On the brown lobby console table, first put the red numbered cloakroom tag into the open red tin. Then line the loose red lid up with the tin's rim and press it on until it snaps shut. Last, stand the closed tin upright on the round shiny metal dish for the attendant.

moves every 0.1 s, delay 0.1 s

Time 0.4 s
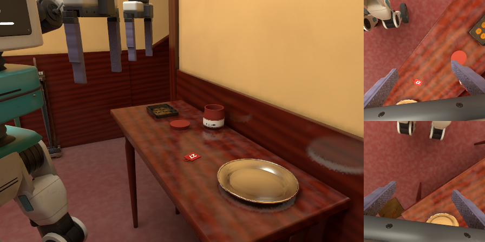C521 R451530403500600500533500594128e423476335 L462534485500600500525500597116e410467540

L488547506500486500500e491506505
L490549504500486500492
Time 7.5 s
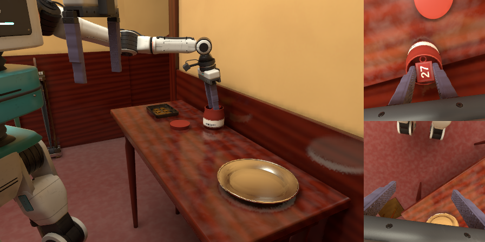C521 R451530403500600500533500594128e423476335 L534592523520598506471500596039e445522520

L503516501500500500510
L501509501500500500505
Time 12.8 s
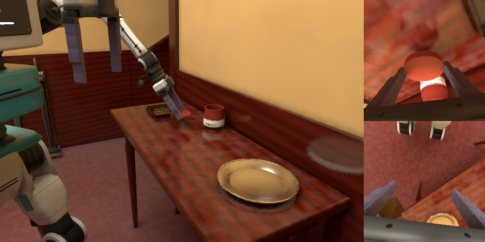C521 R451530403500600500533500594128e423476335 L500591523553585497512497599088e413481544

L537475491503500499500
L544487490503500498500
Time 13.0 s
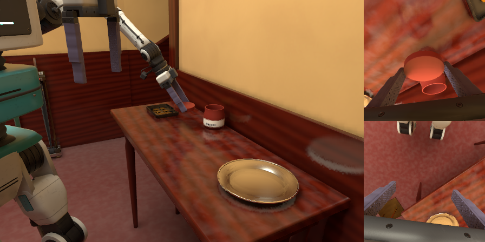C521 R451530403500600500533500594128e423476335 L507584521553585499512494599088e415484543

L546495490503500497500
L543498490503500498500
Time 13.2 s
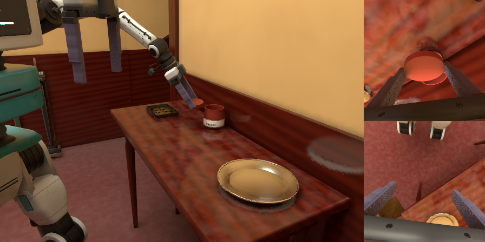C521 R451530403500600500533500594128e423476335 L517582519554584500512492599088e419494543

L535499492503500498500
L524499495
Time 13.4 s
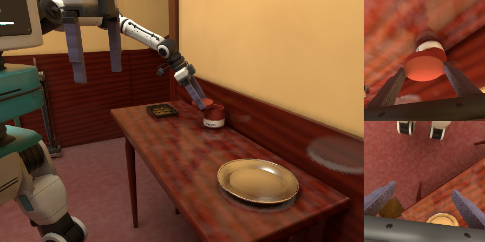C521 R451530403500600500533500594128e423476335 L524582517555584501512491599088e421500542

L512499498
hold
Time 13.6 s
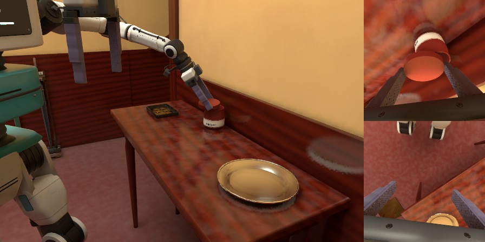C521 R451530403500600500533500594128e423476335 L530582515555583502512489599088e425507540

L501500500
hold
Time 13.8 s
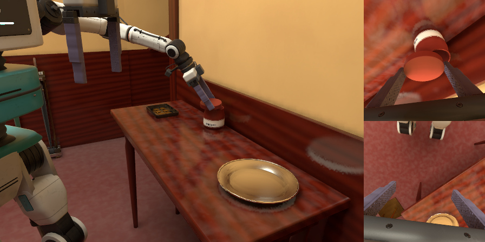C521 R451530403500600500533500594128e423476335 L530582515556583503512489599088e425507540

L501501501
L505504507
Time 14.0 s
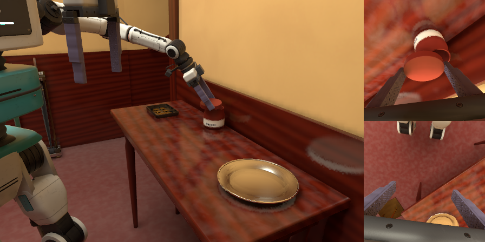C521 R451530403500600500533500594128e423476335 L530582516556583503512489599088e425507540

L509508513
L510508514
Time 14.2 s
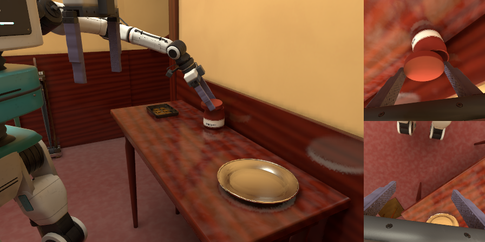C521 R451530403500600500533500594128e423476335 L532584518556583502512489599088e425509539

L507506512
L505503509
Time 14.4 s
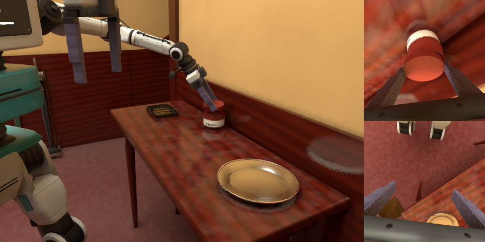C521 R451530403500600500533500594128e423476335 L534585521556583502512489599088e426510539

L503501506
L503500505
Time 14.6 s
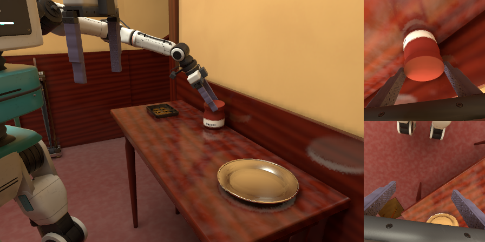C521 R451530403500600500533500594128e423476335 L535585523556583502512489599088e426511538

L502500504
L501502502497500502500
